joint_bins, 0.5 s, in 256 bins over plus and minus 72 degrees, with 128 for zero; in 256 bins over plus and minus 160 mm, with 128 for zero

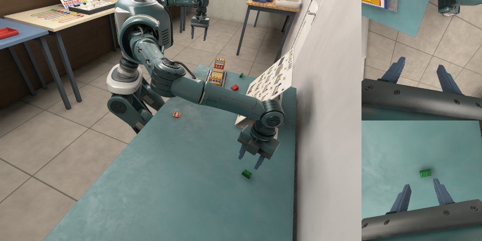R joints 101 73 -115 66 -81 79 -56, 443 -586 83, -1 0 -100, 74 -67 -1, 50. L joints 100 85 -92 126 -85 96 -64, 333 352 168, 0 0 -100, -96 28 0, 71. Torso joints 322. Base. Camera 171 -1013 632, 5 75 -66, 100 -1 5

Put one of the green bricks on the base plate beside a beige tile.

121 122 121 118 136 117 123 116 126 158 128 134 123 128 104 165 129 128 128 128
